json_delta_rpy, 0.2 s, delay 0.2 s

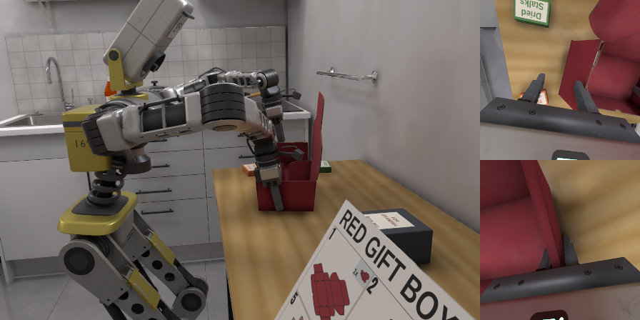R 446 -69 19, 20 -2 -98, -10 -99 0, 15. L 475 229 137, 21 -2 -98, -9 -100 0, 57. Base. Camera 383 -1099 428, -4 96 -26, 100 3 -4

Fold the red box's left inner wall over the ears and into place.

{"left": {"position": {"x": -1.9, "y": -28.7, "z": -8.6}, "grip": 0.63}}
